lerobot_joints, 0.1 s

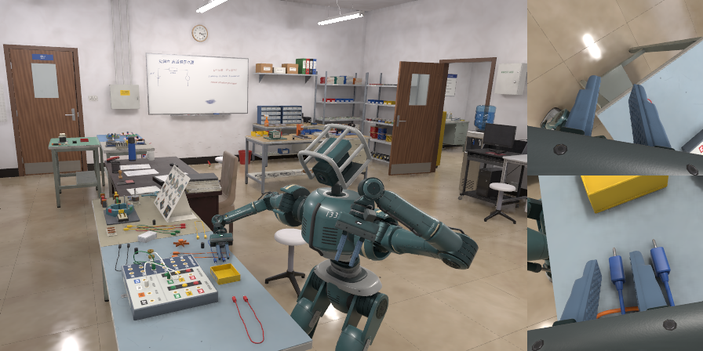R joints 114 123 -131 83 -45 84 -113, 208 -509 20, 37 75 -55, 90 -44 1, 30. L joints 131 73 -87 116 -78 103 -102, 389 330 376, 44 0 -90, 50 -83 25, 30. Torso joints 352. Base. Camera 1217 936 846, -64 -74 -23, -76 65 2
{"right_j1.pos": 114.3, "right_j2.pos": 123.5, "right_j3.pos": -131.4, "right_j4.pos": 83.0, "right_j5.pos": -45.0, "right_j6.pos": 84.0, "right_j7.pos": -112.6, "right_grip.pos": 27, "left_j1.pos": 130.8, "left_j2.pos": 73.3, "left_j3.pos": -86.8, "left_j4.pos": 116.1, "left_j5.pos": -78.2, "left_j6.pos": 103.4, "left_j7.pos": -101.9, "left_grip.pos": 27, "t1.pos": 351.8, "forward.pos": 0.0, "left.pos": 0.0, "turn_left.pos": 0.0}

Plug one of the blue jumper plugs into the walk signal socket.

{"right_j1.pos": 115.0, "right_j2.pos": 123.2, "right_j3.pos": -132.8, "right_j4.pos": 82.3, "right_j5.pos": -45.0, "right_j6.pos": 83.6, "right_j7.pos": -113.5, "right_grip.pos": 27, "left_j1.pos": 130.8, "left_j2.pos": 73.2, "left_j3.pos": -86.8, "left_j4.pos": 116.1, "left_j5.pos": -78.2, "left_j6.pos": 103.4, "left_j7.pos": -101.9, "left_grip.pos": 27, "t1.pos": 351.8, "forward.pos": 0.0, "left.pos": 0.0, "turn_left.pos": 0.0}
